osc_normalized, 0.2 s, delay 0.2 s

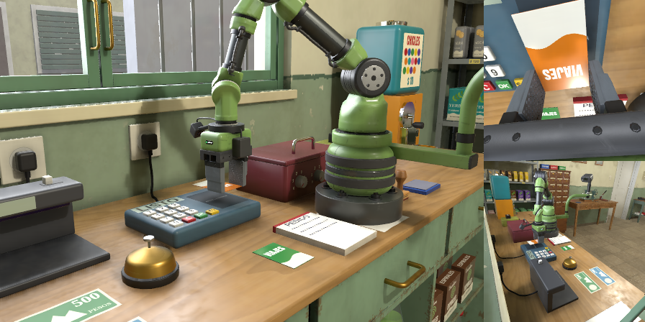R 221 -167 876, 0 0 -100, -100 -8 0, 53. Camera 801 429 1107, -70 -67 -22, -69 72 0

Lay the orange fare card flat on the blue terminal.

[0.002, 0.001, -0.006, 0.007, -0.005, -0.006, 0.00]
